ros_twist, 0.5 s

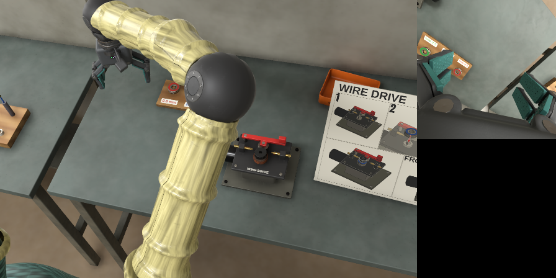R 703 -205 1100, 0 0 -100, 0 100 0, 112. Base. Camera -188 -439 2084, 56 2 -83, -10 -99 -10

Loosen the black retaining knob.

twist: {linear: {x: -0.020, y: -0.037, z: -0.011}, angular: {x: 0.00, y: 0.00, z: -0.37}}
gripper: {position: 0.112}
cmd_vel: {linear: {x: -0.001, y: 0.000}, angular: {z: 0.000}}
